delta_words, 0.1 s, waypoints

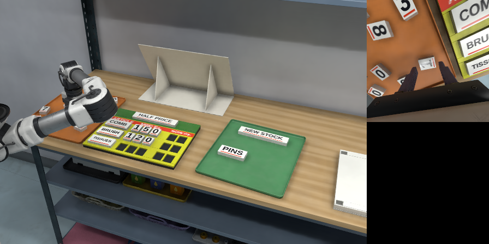R -441 867 1360, 0 100 0, 82 0 -58, 54. Base. Camera 1801, -1 55 84, 100 1 0

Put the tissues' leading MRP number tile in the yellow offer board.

R left 1 down 1 away 1 tipaway 0 B500500500
